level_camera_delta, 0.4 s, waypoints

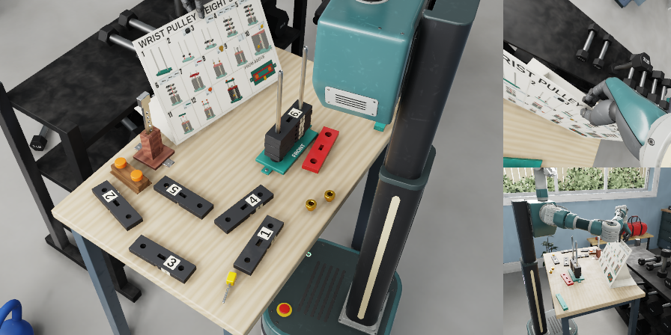R -138 847 1304, 34 90 -27, -62 43 66, 0, tips 15 41 124, 23 54 125, 6 54 126, -10 40 58, -21 40 53. Base. Camera 1108, 0 75 67, 100 0 0

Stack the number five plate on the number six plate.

R524484476510499510500t502516493i498492497m499492496r500501498l500501499 B499501500
